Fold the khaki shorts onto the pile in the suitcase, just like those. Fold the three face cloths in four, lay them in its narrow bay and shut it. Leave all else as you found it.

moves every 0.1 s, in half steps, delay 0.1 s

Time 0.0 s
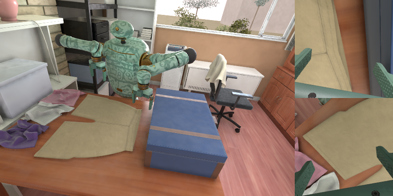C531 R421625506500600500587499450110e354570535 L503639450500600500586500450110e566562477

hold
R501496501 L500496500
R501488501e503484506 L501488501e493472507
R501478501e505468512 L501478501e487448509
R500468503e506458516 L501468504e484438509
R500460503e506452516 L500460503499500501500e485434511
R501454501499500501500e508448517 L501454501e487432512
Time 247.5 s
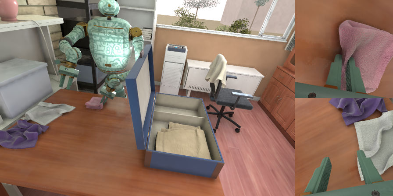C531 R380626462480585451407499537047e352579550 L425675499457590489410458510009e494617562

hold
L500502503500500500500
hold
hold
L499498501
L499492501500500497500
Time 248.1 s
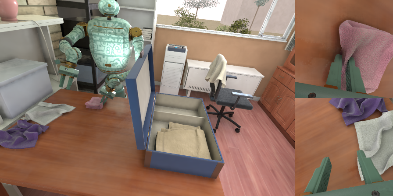C531 R380626462480585451407499537047e352579550 L425675499457590489410458510009e494617562

L497482503500500494500
L496474501500500494500
L496464501500500492500
L496460501500500492500
L497454503499500490500
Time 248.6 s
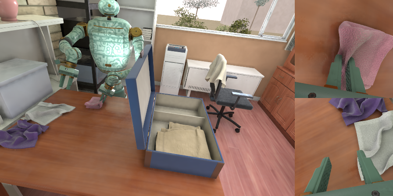C531 R380626462480585451407499537047e352579550 L424668499462592488408463510009e494614560

L498450504500500489500
L500446503500500489500
L501440501499500487500
L503438503499500487500
L504436504499500487500
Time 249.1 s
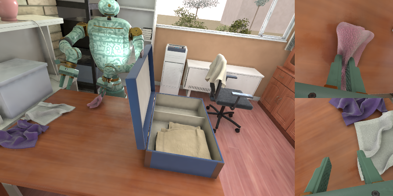C531 R380626462480585451407499537047e352579550 L424654500471595487404473510009e495608555

L504440504499500487500
L503446503499500487500
L500460503499500490500
L500474503500500494500
L501488501
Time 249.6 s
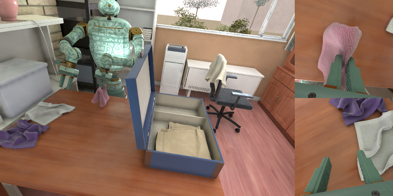C531 R380626462480585451407499537047e352579550 L425641500480597486402482510009e494600550

L501496501500500497500
hold
hold
hold
hold
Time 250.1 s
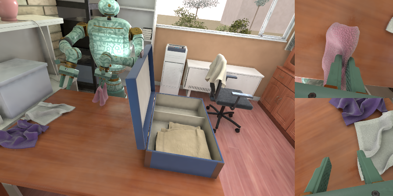C531 R380626462480585451407499537047e352579550 L425640500481597486402483510009e494600550

hold
hold
hold
L501498501
L508496506501502499500
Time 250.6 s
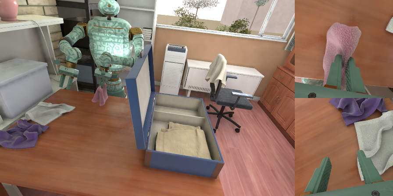C531 R380626462480585451407499537047e352579550 L425640500481597486402483510009e494600550

L521492513
L540484526501504499500
L557478540501506499500
L570474546503506497500
L577472551504508496500
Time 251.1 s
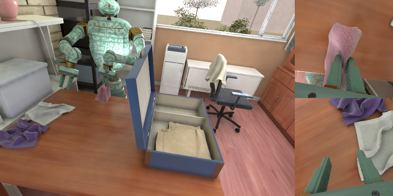C531 R380626461480585451407499537047e352579550 L432637505481597487402483513009e503599552

L580470554504508496500
L579472555504508496500
L581472555504510496500
L580470554504510496500
L580470554504508499500e572474551
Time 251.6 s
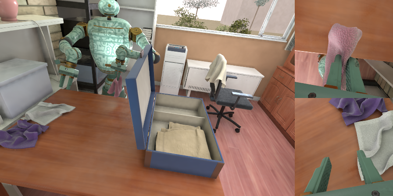C531 R380626462480585451407499537047e352579550 L453630519483598490403485519009e524593560

L580470554504508499500
L580470554503510497500
L580470554504510496500
L580470554504508496500
R499498501 L580470554503508497500
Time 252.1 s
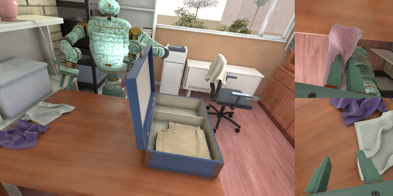C531 R380626462480585451407499536047e352579550 L474622533483598494404485525009e542585575

L579470552503510497500
L582470553504510499500
L580470551504508499500
L577470551503508497500
L572472548503508497500
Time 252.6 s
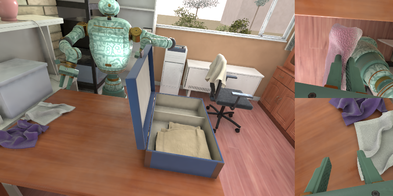C531 R380626462480585451407499537047e352579550 L497614548484599498406486531009e557563604

L564474542501508499500
L547482530501506499500
L528488518
L512494508
hold
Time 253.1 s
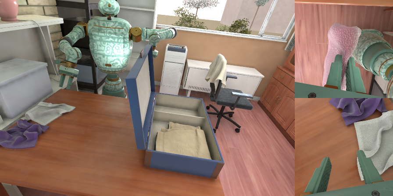C531 R380626462480585451407499537047e351579550 L509609556485599500407486535009e557551617

L500500500500502500500
hold
hold
hold
hold
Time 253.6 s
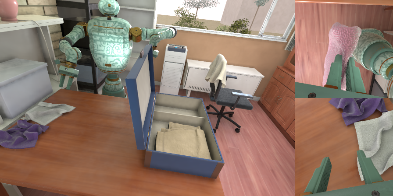C531 R380626462480585451407499537047e352579550 L509609556485599501408486535009e557551617

B501504500
B503513501
L503500500500502500500 B506525502
R507500499500498500500 B509536503
B512546503
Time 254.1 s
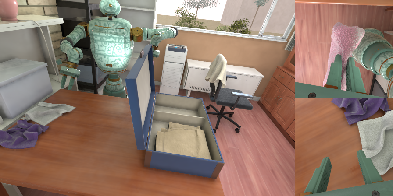C531 R387626459481585450407500536047e361579546 L516609555486599500407486535009e567551615

B513552504
B514555504
B514556504
B513553504
B512546503
